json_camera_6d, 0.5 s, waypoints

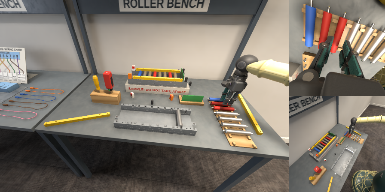R 501 27 714, 0 80 60, -11 59 -80, 28. Base. Camera 542, 0 -80 -61
{"arm": {"position": [0.501, 0.027, 0.714], "rotation": [0.993, 0.069, -0.092, -0.115, 0.592, -0.798], "gripper": 0.028}, "base": [0.000, 0.000, 0.000]}

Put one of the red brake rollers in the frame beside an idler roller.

{"arm": {"position": [0.502, 0.030, 0.716], "rotation": [0.993, 0.069, -0.092, -0.115, 0.592, -0.797], "gripper": 0.028}, "base": [0.000, 0.000, 0.000]}
